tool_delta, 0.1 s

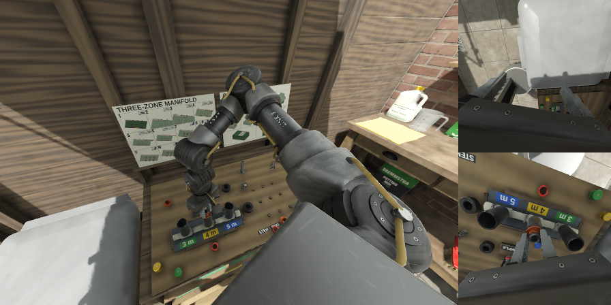R -89 551 309, 0 100 0, -62 0 -79, 24. L -522 348 -22, 0 100 0, -7 0 100, 110. Base. Camera 694, 0 64 77, 100 0 0

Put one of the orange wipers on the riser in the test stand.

R501500502500500500495 L500500500 B500500500
